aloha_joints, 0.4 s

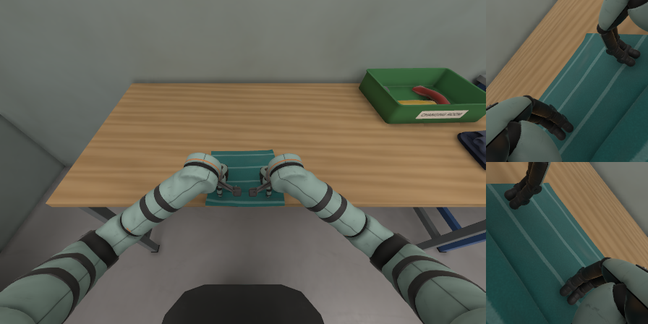R joints 38 25 -39 114 58 -118 87, 455 -74 21, -12 -2 -99, 98 15 -12, 40, tips 13 13 105, 18 66 105, 3 66 105. L joints 40 24 -39 117 58 -122 92, 452 64 40, -8 1 -100, -99 13 8, 48, tips 13 -9 105, 18 -69 106, 3 -70 105. Torso joints 224. Base. Head 0 43. Camera 152 0 541, 62 0 -78, 0 -100 0
[0.692, 0.416, -0.688, 2.044, 1.019, -2.137, 1.604, 0.59, 0.013, -0.009, 0.105, 0.018, -0.069, 0.106, 0.003, -0.070, 0.105, 0.669, 0.430, -0.676, 1.996, 1.008, -2.065, 1.511, 0.50, 0.013, 0.013, 0.105, 0.018, 0.066, 0.105, 0.003, 0.066, 0.105, 0.224, 0.000, 0.000, 0.000, -0.001, 0.752]

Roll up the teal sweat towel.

[0.632, 0.459, -0.768, 2.195, 0.783, -2.059, 1.623, 0.59, 0.013, -0.009, 0.105, 0.018, -0.069, 0.106, 0.003, -0.070, 0.105, 0.669, 0.431, -0.676, 1.996, 1.009, -2.066, 1.511, 0.50, 0.013, 0.013, 0.105, 0.018, 0.066, 0.105, 0.004, 0.066, 0.105, 0.224, 0.000, 0.000, 0.000, -0.001, 0.751]
